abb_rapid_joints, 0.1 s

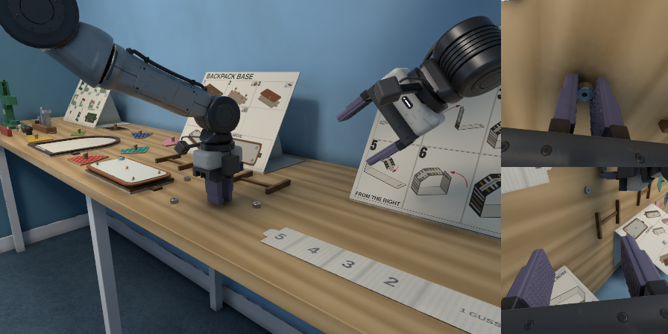R joints -27 40 -86 116 -72 -45 158, -45 -43 174, 48 59 -65, 41 50 76, 71. L joints -17 35 -53 103 7 -65 103, 115 194 17, -1 0 -100, 71 -70 0, 17. Torso joints 650. Base. Camera -569 145 275, 96 -2 -27, -3 -100 -1
T_ROB_R: MoveAbsJ [-27.1,40.2,-85.9,115.7,-72.1,-45.0,157.7], vmax, fine, tool0;
T_ROB_R: g_MoveTo 70.5;
T_ROB_L: MoveAbsJ [-17.3,35.4,-52.8,103.1,6.6,-64.8,102.8], vmax, fine, tool0;
T_ROB_L: g_MoveTo 17.0;
Set_torso [649.8];
Set_base [0.0,0.0,0.0];

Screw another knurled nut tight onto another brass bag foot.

T_ROB_R: MoveAbsJ [-27.1,40.2,-85.9,115.8,-72.1,-45.0,157.6], vmax, fine, tool0;
T_ROB_L: MoveAbsJ [-18.0,38.8,-51.3,110.1,8.5,-68.6,105.2], vmax, fine, tool0;
T_ROB_L: g_MoveTo 8.9;
Set_base [0.0,-0.1,0.0];
